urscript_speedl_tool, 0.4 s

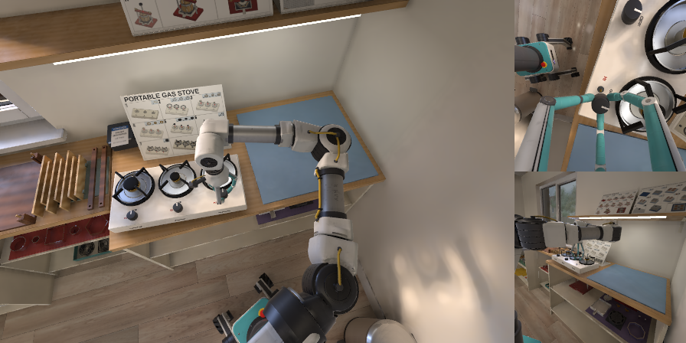R -133 844 376, 0 100 0, -2 0 100, 28, tips 0 -19 198, 17 11 198, -19 11 199. Base. Head -39 60. Camera 1766, 0 87 49, 100 0 0

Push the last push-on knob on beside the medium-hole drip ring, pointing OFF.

speedl(in_tool([0.009, -0.003, 0.019, -0.01, -0.01, -0.01]), a=5)
rq_move(236)
set_thumb([0.000, 0.000, 0.000])
set_index([0.000, 0.000, 0.000])
set_middle([0.000, 0.000, 0.000])
set_base([0.000, 0.000, 0.000])
set_head([0.00, 0.00])
